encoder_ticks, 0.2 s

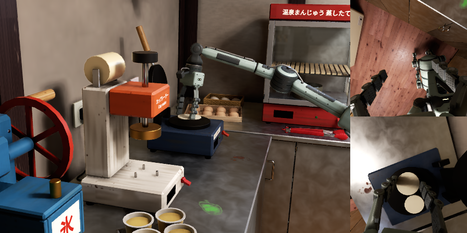R joints -49 125 47 31 117 -98 -48, 565 -658 156, 19 7 -98, 33 -94 0, 65. L joints 160 32 -132 81 -37 105 -146, 467 215 315, 0 0 -100, 0 -100 0, 116. Torso joints 233. Camera 1135 763 563, -33 -90 -27, -94 34 2
1493,3470,2581,2401,3376,937,1501,65,3874,2411,546,2972,1626,3247,390,116,233

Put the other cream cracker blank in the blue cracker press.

1497,3451,2577,2437,3371,957,1527,61,3874,2411,546,2973,1626,3247,390,116,233
